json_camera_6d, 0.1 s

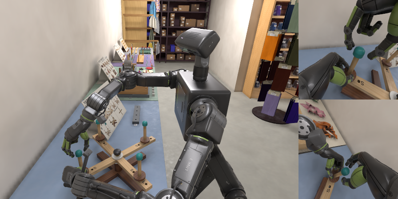R -298 217 803, -2 91 42, -83 22 -51, 39, tips 15 19 124, 24 73 125, 6 73 125, -10 40 66, -21 39 60. L -298 310 841, 11 26 96, 99 9 -14, 8, tips 15 -31 124, 15 -63 125, 6 -43 73, -9 -41 65, -21 -39 58. Base. Camera 772, 1 -91 -42
{"right": {"position": [-0.298, 0.217, 0.803], "rotation": [0.554, 0.355, -0.753, -0.832, 0.216, -0.510], "gripper": 0.039, "thumb": [0.015, 0.019, 0.124], "index": [0.024, 0.073, 0.125], "middle": [0.006, 0.073, 0.125], "ring": [-0.010, 0.040, 0.066], "little": [-0.021, 0.039, 0.060]}, "left": {"position": [-0.298, 0.310, 0.841], "rotation": [0.121, -0.962, 0.245, 0.986, 0.089, -0.138], "gripper": 0.008, "thumb": [0.015, -0.031, 0.124], "index": [0.015, -0.063, 0.125], "middle": [0.006, -0.043, 0.073], "ring": [-0.009, -0.041, 0.065], "little": [-0.021, -0.039, 0.058]}, "base": [0.000, 0.000, 0.000]}

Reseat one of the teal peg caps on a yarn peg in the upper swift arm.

{"right": {"position": [-0.298, 0.223, 0.805], "rotation": [0.554, 0.356, -0.753, -0.833, 0.216, -0.510], "gripper": 0.032, "thumb": [0.015, 0.021, 0.124], "index": [0.024, 0.072, 0.125], "middle": [0.006, 0.072, 0.125], "ring": [-0.010, 0.040, 0.067], "little": [-0.021, 0.039, 0.059]}, "left": {"position": [-0.298, 0.310, 0.841], "rotation": [0.121, -0.962, 0.245, 0.986, 0.089, -0.138], "gripper": 0.008, "thumb": [0.015, -0.031, 0.124], "index": [0.015, -0.063, 0.125], "middle": [0.006, -0.043, 0.073], "ring": [-0.009, -0.041, 0.065], "little": [-0.021, -0.039, 0.058]}, "base": [0.000, 0.000, 0.000]}
